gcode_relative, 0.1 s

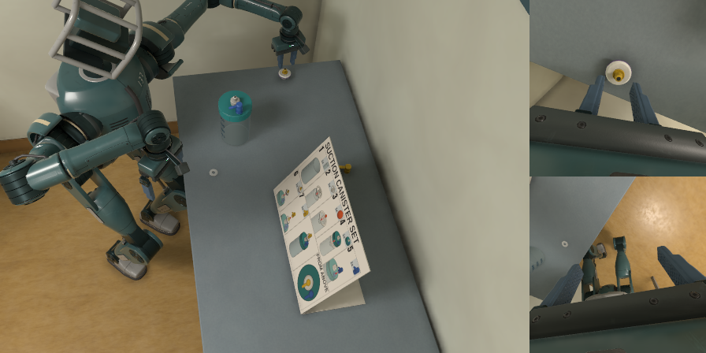R 377 -176 348, 0 0 -100, 0 -100 0, 110. L 336 579 79, -1 0 -100, -59 -81 0, 38. Base. Camera 918 -699 1502, -24 48 -84, 87 50 4

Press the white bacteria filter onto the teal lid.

G4 P0
